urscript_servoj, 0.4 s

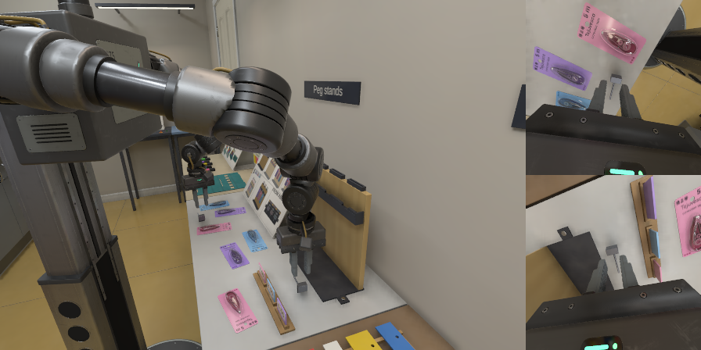R joints 79 11 -121 76 -55 -2 55, 529 -136 71, 0 0 -100, -98 -21 0, 24. L joints 64 34 -130 138 -65 -54 -55, 200 262 81, 0 0 -100, -90 -43 0, 25. Torso joints 941. Base. Camera 448 -710 543, 0 94 -34, 100 -2 -5
servoj([1.3825, 0.1845, -2.1191, 1.3233, -0.9642, -0.0418, 0.9650]) # right
rq_move(200) # right
servoj([1.1237, 0.5877, -2.2725, 2.4098, -1.1378, -0.9483, -0.9596]) # left
rq_move(198) # left
set_torso([0.941])
set_base([0.000, 0.000, 0.0000])

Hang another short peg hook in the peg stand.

servoj([1.3819, 0.1853, -2.1195, 1.3223, -0.9630, -0.0411, 0.9632]) # right
servoj([1.0370, 0.6368, -2.2228, 2.3872, -1.1475, -0.9927, -1.0220]) # left
set_base([0.000, 0.000, 0.0001])
